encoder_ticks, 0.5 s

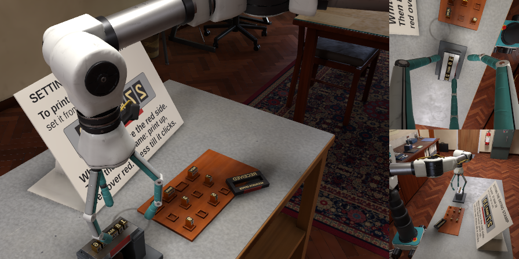R joints 93 -4 -100 61 -86 86 91, 534 164 131, 0 -8 -100, -90 44 -3, 76, tips 0 -45 199, 38 22 199, -38 23 199. Torso joints 379. Base. Camera 190 571 650, 37 -75 -55, -89 -45 0
3105,2006,909,2745,1071,3026,3083,76,0,-45,199,38,22,199,-38,23,199,379,0,0,2048

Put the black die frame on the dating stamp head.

3144,2280,861,3150,995,2969,2965,78,0,-45,199,39,22,199,-39,23,199,380,0,0,2048
